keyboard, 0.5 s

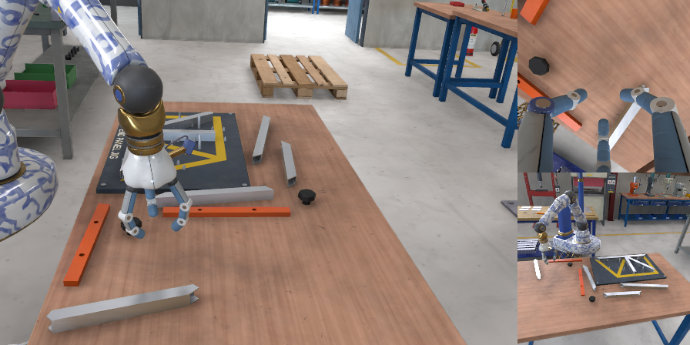R -154 490 830, 7 99 10, 32 7 -94, 56, tips 0 -36 147, 31 18 146, -31 17 147. Base. Camera 604, 2 42 91, 100 -6 0

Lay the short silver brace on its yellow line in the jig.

> d1 f22 s95 k5 q3 j3
